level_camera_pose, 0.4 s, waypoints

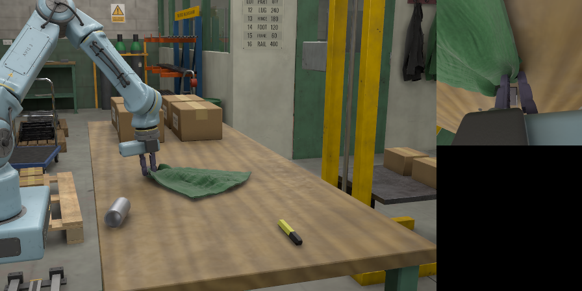R -186 351 1283, 8 100 3, -91 9 -40, 13. Base. Camera 369, 0 21 98, 100 0 0
R454588571508600503409509460013 B500500500

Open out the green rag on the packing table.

R453589571507600502409508459000
